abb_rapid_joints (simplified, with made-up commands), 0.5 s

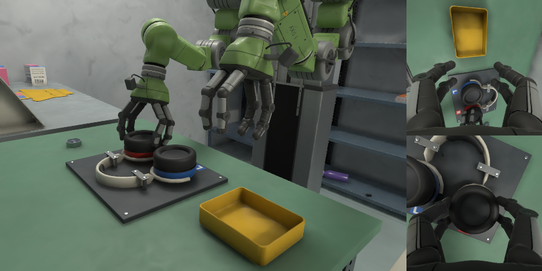R joints -23 -18 79 46 146 107 -124, 537 -4 908, 29 12 -95, 39 -92 0, 79, tips 19 -48 146, 18 47 147, -18 47 146, -18 -48 147. L joints 11 -24 85 62 129 136 -65, 521 282 1005, 29 5 -95, 96 -6 29, 70, tips 18 44 147, 18 -43 147, -18 -43 147, -18 43 147. Torso joints 720. Base. Camera 886 617 1152, -63 -71 -32, -76 66 3
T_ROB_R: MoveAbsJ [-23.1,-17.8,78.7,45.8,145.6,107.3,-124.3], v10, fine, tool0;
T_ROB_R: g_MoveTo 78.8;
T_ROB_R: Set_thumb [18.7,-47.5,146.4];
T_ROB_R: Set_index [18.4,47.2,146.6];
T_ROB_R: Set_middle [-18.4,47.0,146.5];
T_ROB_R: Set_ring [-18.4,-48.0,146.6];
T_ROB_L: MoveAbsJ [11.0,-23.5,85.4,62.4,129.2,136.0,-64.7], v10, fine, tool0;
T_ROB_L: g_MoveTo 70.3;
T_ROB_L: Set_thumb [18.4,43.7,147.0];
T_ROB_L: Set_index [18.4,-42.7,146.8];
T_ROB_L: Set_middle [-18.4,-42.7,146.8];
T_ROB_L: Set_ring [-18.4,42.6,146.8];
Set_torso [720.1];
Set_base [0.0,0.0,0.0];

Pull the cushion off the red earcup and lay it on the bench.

T_ROB_R: MoveAbsJ [-19.3,-19.7,84.3,51.3,138.5,120.4,-130.8], v150, fine, tool0;
T_ROB_R: g_MoveTo 64.2;
T_ROB_R: Set_thumb [18.4,-23.2,143.3];
T_ROB_R: Set_index [18.4,11.3,140.7];
T_ROB_R: Set_middle [-18.4,11.2,140.5];
T_ROB_R: Set_ring [-18.4,-11.4,139.6];
T_ROB_L: MoveAbsJ [2.1,-20.2,86.4,56.9,124.6,142.0,-87.5], v150, fine, tool0;
T_ROB_L: g_MoveTo 70.2;
T_ROB_L: Set_thumb [18.4,43.5,147.0];
T_ROB_L: Set_index [18.4,-42.6,146.9];
T_ROB_L: Set_middle [-18.4,-42.6,146.9];
T_ROB_L: Set_ring [-18.4,42.6,146.9];
Set_base [0.0,-0.1,0.0];
